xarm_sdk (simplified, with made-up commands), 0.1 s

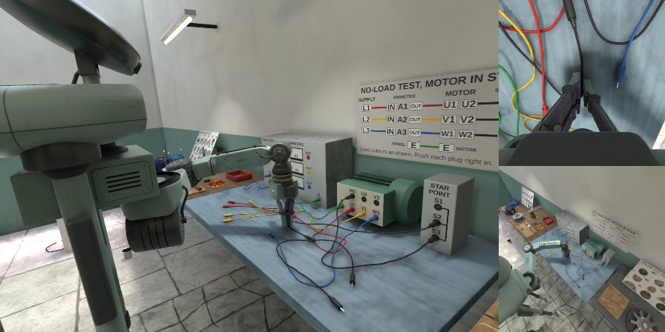R 656 85 34, 0 -4 -100, -100 9 0, 3. Base. Camera 142 -587 437, 49 84 -23, 85 -51 -8
arm.set_servo_cartesian([656.5, 85.3, 33.7, 180.0, -2.1, -95.1])
arm.set_gripper_position(20)
base.move(0.0, 0.0, 0.0)

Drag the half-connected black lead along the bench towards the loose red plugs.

arm.set_servo_cartesian([655.7, 112.9, 32.6, 179.9, -1.4, -93.1])
arm.set_gripper_position(1)
